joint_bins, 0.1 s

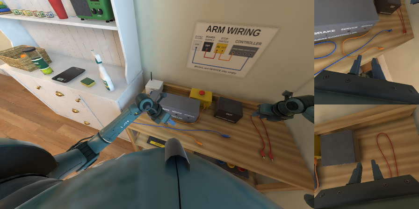R joints 36 69 -45 85 63 -59 26, 518 -498 138, 42 -9 -90, -21 -98 0, 27. L joints 24 15 -39 107 -133 82 8, 416 -21 136, 14 -59 -79, -69 -63 35, 30. Torso joints 486. Base. Camera 107 11 612, 66 9 -75, 13 -99 0

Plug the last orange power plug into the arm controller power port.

128 128 128 128 128 128 128 63 132 124 121 121 130 127 117 69 128 128 128 128
